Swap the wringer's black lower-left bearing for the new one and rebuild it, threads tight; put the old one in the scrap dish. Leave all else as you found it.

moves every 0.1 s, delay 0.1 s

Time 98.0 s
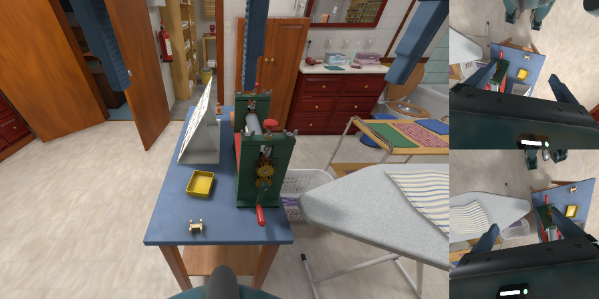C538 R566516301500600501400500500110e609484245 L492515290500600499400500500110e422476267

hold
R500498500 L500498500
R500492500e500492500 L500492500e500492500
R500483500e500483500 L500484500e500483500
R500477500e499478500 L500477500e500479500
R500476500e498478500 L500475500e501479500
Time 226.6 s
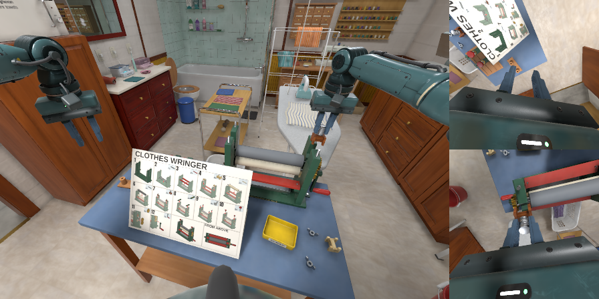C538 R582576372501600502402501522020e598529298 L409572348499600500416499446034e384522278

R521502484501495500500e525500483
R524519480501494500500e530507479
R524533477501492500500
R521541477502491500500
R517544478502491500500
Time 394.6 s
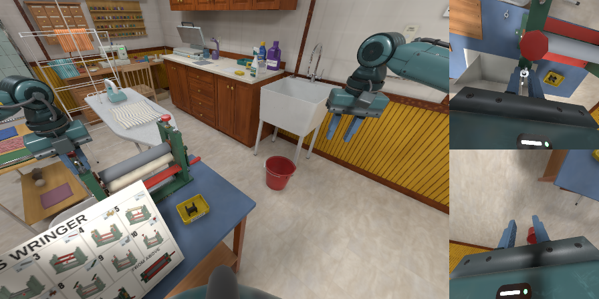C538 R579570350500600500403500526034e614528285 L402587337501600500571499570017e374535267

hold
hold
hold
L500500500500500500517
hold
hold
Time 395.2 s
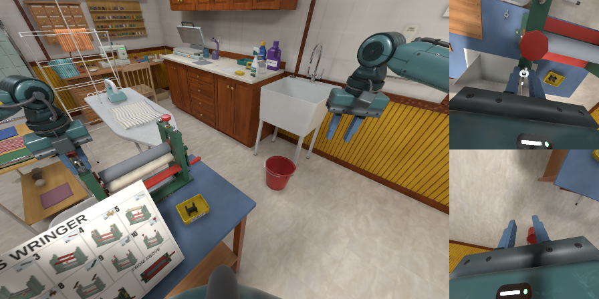C538 R580570350500600500403500526034e614528284 L402587337501600500571499570033e374535266

hold
L499501503500500500506
L496501511
L495501516
L498501515
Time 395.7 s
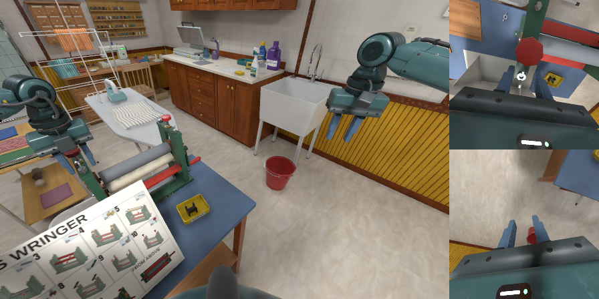C538 R580570350500600500403500526034e614528284 L401587341501600500571499570040e376535269

L503500513
L509500514
L513500513
L514500507
L515500498
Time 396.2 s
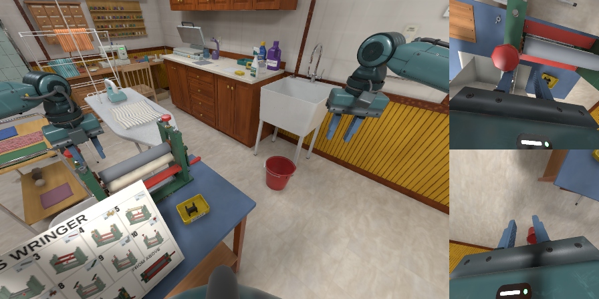C538 R580570350500600500403500526034e614528284 L406587347501600500572499570040e380534276

L519500486
L519500480
L511500482
L500500486
L490501486
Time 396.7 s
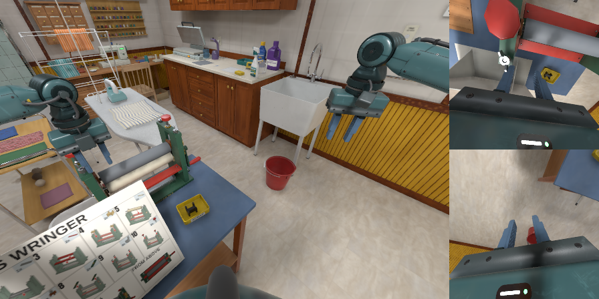C538 R579570350500600500403500526034e614528284 L412587338501600500572499570040e377534272

L486501487
L486501492
L485500501
L481500514
L481501520
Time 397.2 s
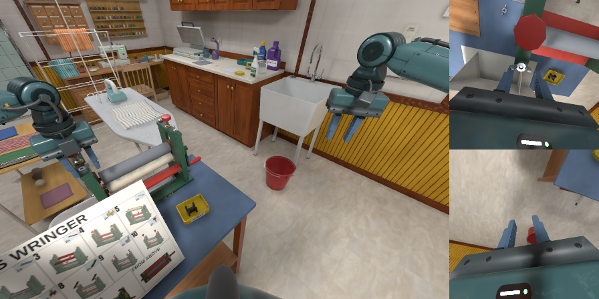C538 R579570350500600500403500526034e614528285 L404588338501600500571499570040e375535268

L489501518
L500500514
L509499514e509495514
L514499513
L515499508
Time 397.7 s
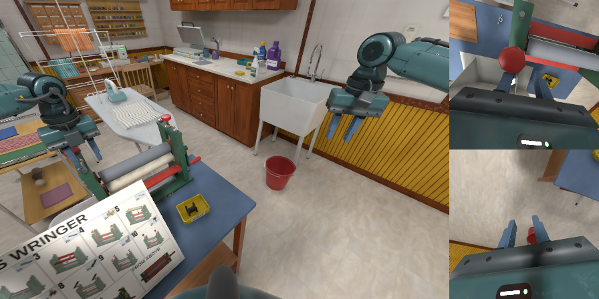C538 R580570350500600500403500526034e614528285 L404587346501600500571499570040e379534275

L515500499
L518501486
L519500480
L512500482
L501500486
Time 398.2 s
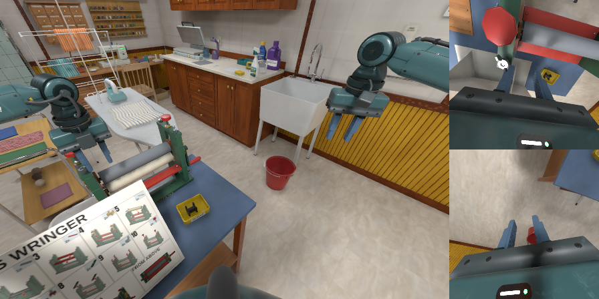C538 R580570350500600500403500526034e614528285 L413588340501600500572499570040e378534273

L490501486
L485501487
L485501492
L485500502
L481500514
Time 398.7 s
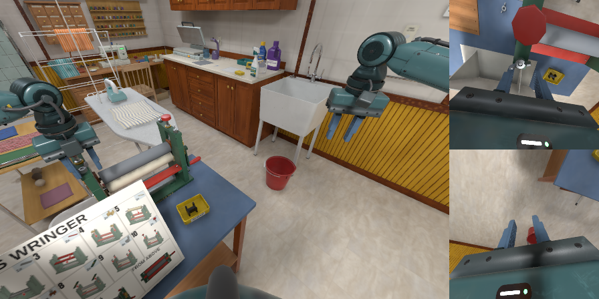C538 R580570350500600500403500526034e614528285 L406588336501600500571499570040e374535267

L481500520
L489500518
L500501514
L510500514
L515500513
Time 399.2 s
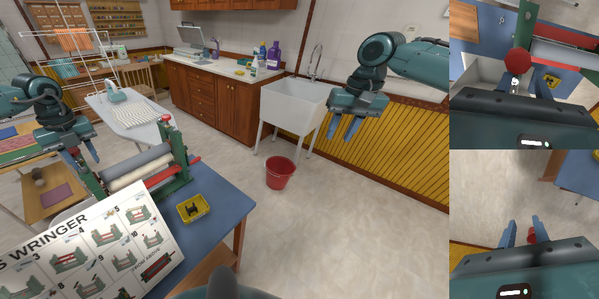C538 R580570350500600500403500526034e614528285 L404588346501600500572499570040e378535274

L515500508
L514500499
L518500486e497496495
L519500480
L511500482
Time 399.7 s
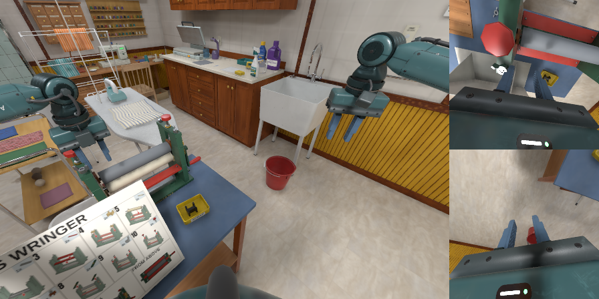C538 R580570350500600500403500526034e614528285 L412588342501600500572499570040e378534274

L500500486
L491500486
L488500487
L492500492
hold
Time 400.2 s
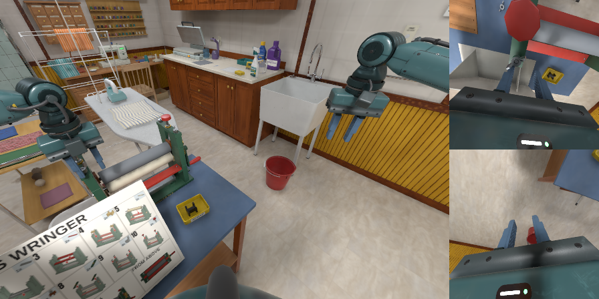C538 R580570350500600500403500526034e614528285 L409588335501600500571499570040e375535268

hold
hold
hold
L495500500
L489501502
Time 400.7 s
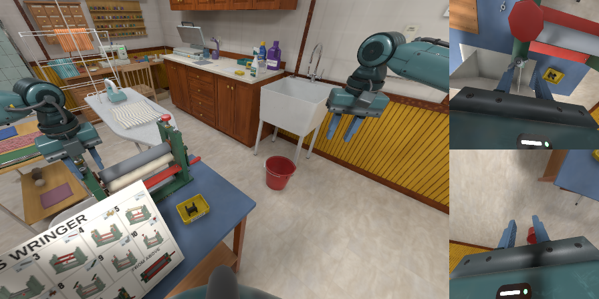C538 R579570350500600500403500526034e614528284 L408588336501600500572499570040e374535268

L482501510
L479500518
L486500519
L497501515
L507500514
